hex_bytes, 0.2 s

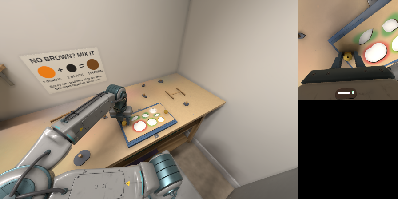R -148 494 362, 0 100 0, 100 -1 -2, 37. Base. Head -31 40. Camera 533, 0 65 76, 100 0 0

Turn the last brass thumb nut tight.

7F87FC8047FB7E9845A4E800800800800800
